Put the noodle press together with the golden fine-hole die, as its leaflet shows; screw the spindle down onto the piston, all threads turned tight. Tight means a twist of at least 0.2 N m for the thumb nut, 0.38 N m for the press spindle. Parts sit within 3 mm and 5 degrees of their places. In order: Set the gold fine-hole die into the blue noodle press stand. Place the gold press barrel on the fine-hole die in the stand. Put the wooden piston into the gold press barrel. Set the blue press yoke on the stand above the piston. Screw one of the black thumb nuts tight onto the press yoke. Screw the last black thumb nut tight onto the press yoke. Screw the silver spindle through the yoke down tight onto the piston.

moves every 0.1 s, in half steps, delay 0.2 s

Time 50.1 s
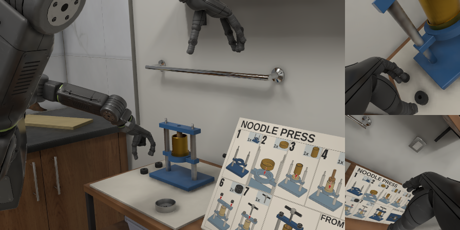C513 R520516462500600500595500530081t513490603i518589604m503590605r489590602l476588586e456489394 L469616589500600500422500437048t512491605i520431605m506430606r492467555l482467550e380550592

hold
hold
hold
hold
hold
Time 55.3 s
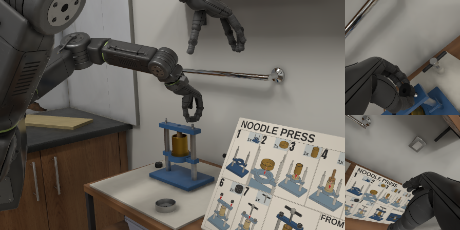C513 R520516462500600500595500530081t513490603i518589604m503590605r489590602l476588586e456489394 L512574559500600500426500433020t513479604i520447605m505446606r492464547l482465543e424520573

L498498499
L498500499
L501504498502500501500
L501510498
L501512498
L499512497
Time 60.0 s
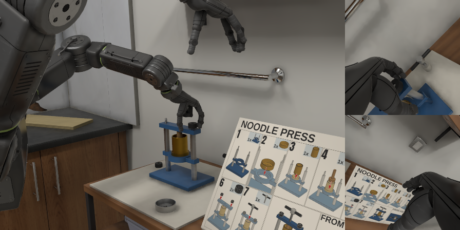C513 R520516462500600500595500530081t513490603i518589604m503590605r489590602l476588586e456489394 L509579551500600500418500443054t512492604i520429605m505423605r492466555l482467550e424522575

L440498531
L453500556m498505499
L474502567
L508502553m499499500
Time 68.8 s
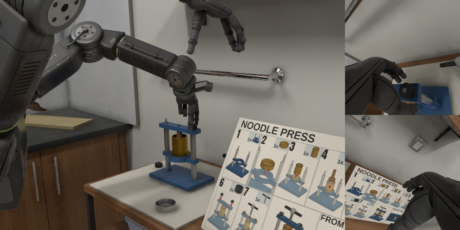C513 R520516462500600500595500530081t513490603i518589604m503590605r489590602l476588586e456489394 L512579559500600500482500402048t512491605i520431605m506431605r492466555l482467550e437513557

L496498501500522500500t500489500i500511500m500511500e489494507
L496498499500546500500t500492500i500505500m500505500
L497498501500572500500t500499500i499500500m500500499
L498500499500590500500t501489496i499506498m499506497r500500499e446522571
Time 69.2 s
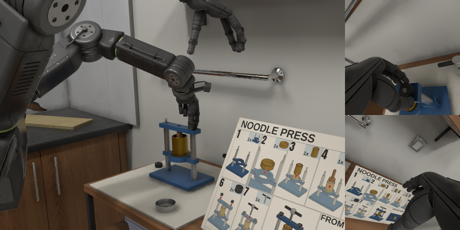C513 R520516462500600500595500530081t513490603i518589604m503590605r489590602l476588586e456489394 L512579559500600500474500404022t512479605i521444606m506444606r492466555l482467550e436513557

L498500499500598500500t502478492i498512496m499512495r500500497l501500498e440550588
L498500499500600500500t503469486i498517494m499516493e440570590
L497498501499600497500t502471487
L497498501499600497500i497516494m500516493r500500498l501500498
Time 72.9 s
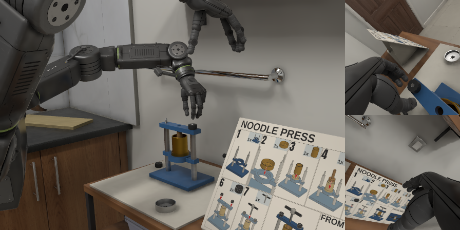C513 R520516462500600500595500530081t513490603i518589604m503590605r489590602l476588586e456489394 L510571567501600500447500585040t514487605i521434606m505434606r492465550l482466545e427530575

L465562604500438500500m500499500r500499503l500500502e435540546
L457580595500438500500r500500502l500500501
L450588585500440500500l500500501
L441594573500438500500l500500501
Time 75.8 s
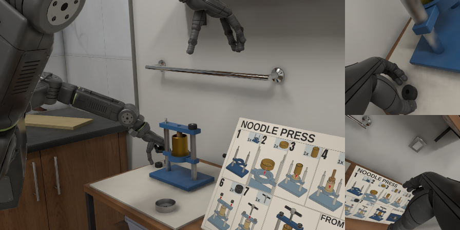C513 R520516462500600500595500530081t513490603i518589604m503590605r489590602l476588586e456489394 L482624604500600500401500484037t513486605i520437606m505436605r492466555l482467550e390551592

Lt500496500i500506500m500506500
Lt500496500i500506500m500506500
Lt500495500i500506500m500506500
Lt500500499i500501500m500506500
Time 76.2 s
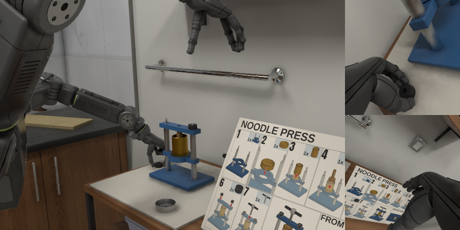C513 R520516462500600500595500530081t513490603i518589604m503590605r489590602l476588586e456489394 L482625604501600500401500484025t513481605i520444606m505443606r492466555l482467550e391551592

Lt500496499i499503499m500502499
L499494497t501490498i499504498m500502498r500500498l500500499
L499488497t501486497i499505498m500503497l500500498
L499466496r500500497
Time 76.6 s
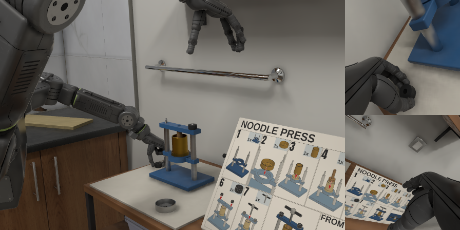C513 R520516462500600500595500530081t513490603i518589604m503590605r489590602l476588586e456489394 L482625604501600500401501484022t512482604i520447606m505447606r492466555l482467550e391551592

L500440494500498500500i499506498m500505498l501500498
L500406485500492500500i499507498r500500498l501500498
L504382476500486500500r500500498
L506366468500480500500t501488497m499506498r500500498l500500498e488468498
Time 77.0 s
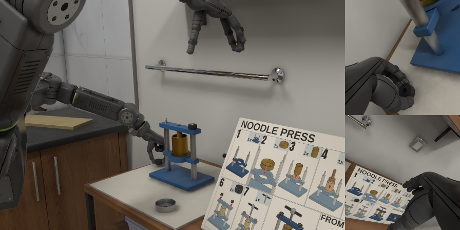C513 R520516462500600500595500530081t513490603i518589604m503590605r489590602l476588586e456489394 L482619603501600500401500483020t512479604i520447605m505446605r492466553l482467547e388550592

L507360466500476500500r500500498l500500498e492464498
L507358466500474500500r500500498
L510360463500472500500r500500498l500500498
L517370453500474500500
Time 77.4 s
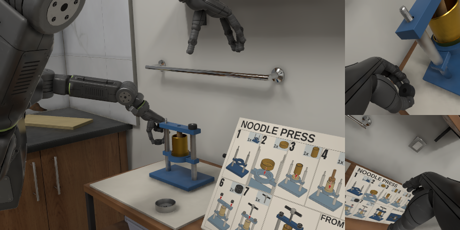C513 R520516462500600500595500530081t513490603i518589604m503590605r489590602l476588586e456489394 L483600599501600500404501474020t512479604i520447605m505446605r492466550l482467545e385546592

L526384439499476502500
L533416429501482503500i499507498r500499499l500499499e554450488
L536450427502488501500e555456486
L528488444
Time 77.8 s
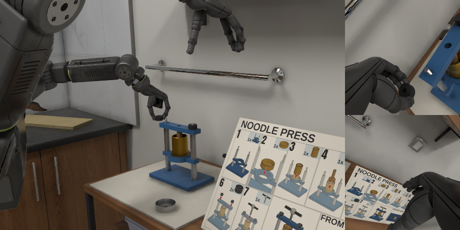C513 R520516462500600500595500530081t513490603i518589604m503590605r489590602l476588586e456489394 L485577592501600500409501459020t512479604i520447605m505446605r492466549l482467544e389539591

L515510465500498500500
L505516485r499499499l500499500
hold
L499502497
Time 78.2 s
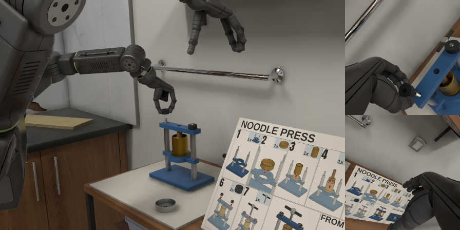C513 R520516462500600500595500530081t513490603i518589604m503590605r489590602l476588586e456489394 L491572582500600501411501454020t512479604i520447605m505446605r492465548l482466543e396534589

hold
hold
L499500497
L500504500498498499500
L500508500
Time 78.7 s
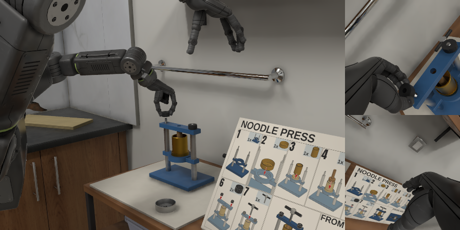C513 R520516462500600500595500530081t513490603i518589604m503590605r489590602l476588586e456489394 L491574581500600500411500454020t512479604i520447605m505446605r491464547l482465543e396534589

L500512500
L499512497
L499512497
L499512497
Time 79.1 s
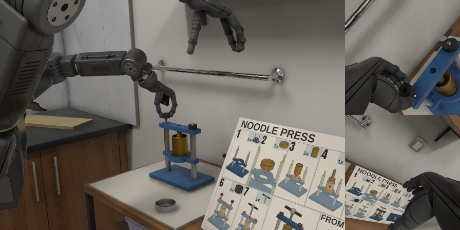C513 R520516462500600500595500530081t513490603i518589604m503590605r489590602l476588586e456489394 L491575581500600499412500453020t512479604i520447605m505446605r491464547l482465543e396534590

L499512497
L499510497
L499508497
hold
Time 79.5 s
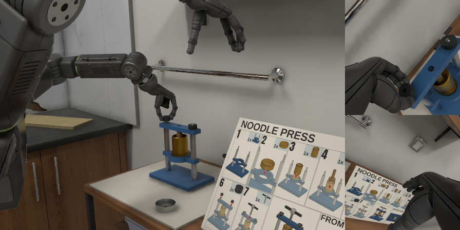C513 R520516462500600500595500530081t513490603i518589604m503590605r489590602l476588586e456489394 L491578581500600499412500453020t512479604i520447605m505446605r491464547l482465543e396535590

hold
L498502499t501490498i499505499m501504499
Lt500497500i500502500m500501500
Lt500501500i500499500m500499500
L499502497t500501500i500499500
Lt500502500i500498500m500498500
L497500497t500502500i500497500m500497500
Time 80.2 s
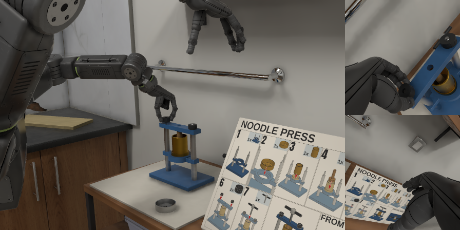C513 R520516462500600500595500530081t513490603i518589604m503590605r489590602l476588586e456489394 L491579581500600499412500453022t512481605i521446605m505446605r491464547l482465543e396536590

L491494489t500505500i500493500m500493500r500500501l500501501
L484492478t501510500i500487500m500488500r500502503l500500502
L481492460t501510500i499486500m500487500r500501505l500501503
L481496448t500506500r500501503l501502504
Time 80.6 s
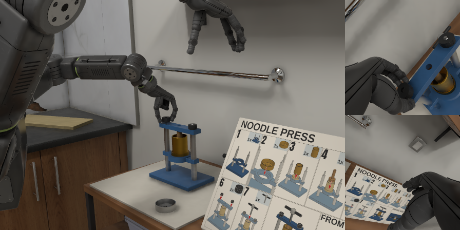C513 R520516462500600500595500530081t513490603i518589604m503590605r489590602l476588586e456489394 L490579581500600499412500453031t512484605i521441605m505440605r491465548l482465543e396536590

L477498448502500501500m501495500r500500502l501502504
L467498458t500501500r500500502l500500502
L455498483m501504500l500500501
L447498508m500505500r500500502l500500502
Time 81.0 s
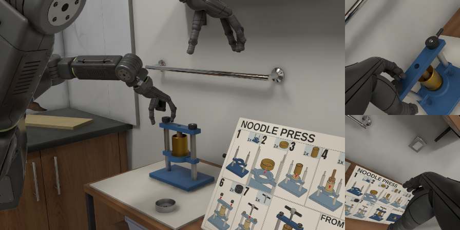C513 R520516462500600500595500530081t513490603i518589604m503590605r489590602l476588586e456489394 L487578573501600500412500453053t512492605i520429605m505424605r491466552l482467548e395536590

L448498538m499506499r500500502
L458500560m498506499
L484502569m497501500r500500501
L515502557m499500500r500500501e504496499
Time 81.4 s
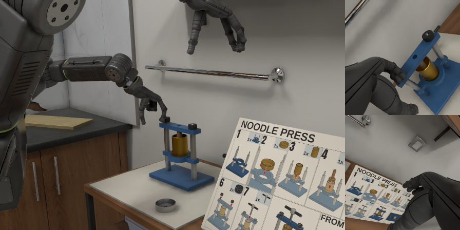C513 R520516461500600500595500530081t513490603i518589604m503590605r489590602l476588586e456489394 L479578574501600501411501454050t512493605i520429605m507431605r491466554l482467550e388538591

L538500525m499498501e530482497
L547498492e546474494
L543496463
L537496445
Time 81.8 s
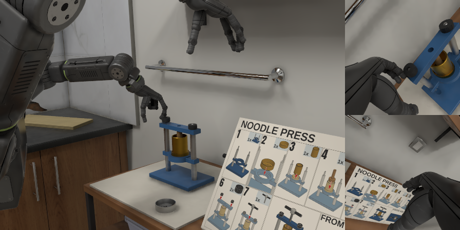C513 R520516463500600500595500530081t513490603i518589604m503590605r489590602l476588586e456489394 L482579583500600500412500453051t512493605i519429605m505430605r491466555l482467550e386539591

L521496435i503503500
L501498437i502505500
L477498455m501506499
L456498480m501508499
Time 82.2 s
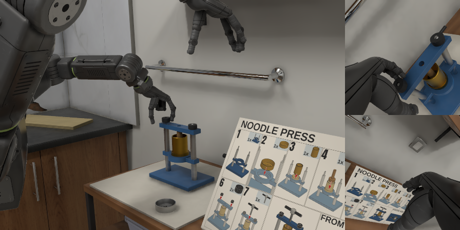C513 R520516462500600500595501530081t513490603i518589604m503590605r489590602l476588586e456489394 L487578576500600500412500453055t512493605i520428605m504423606r491466555l482467550e394535590

L446498512m500507499
L446500537
L463500557
L485502567
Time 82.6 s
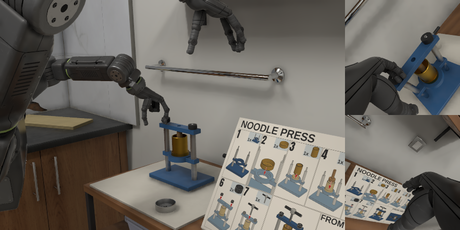C513 R520516462500600500595500530081t513490603i518589604m503590605r489590602l476588586e456489394 L481578573501600500411501454050t512493605i520429605m507432605r491466555l482467550e391537591

L514500549m500498500
L537500522i500498500m500497501e530482497
L547498490
L546498467
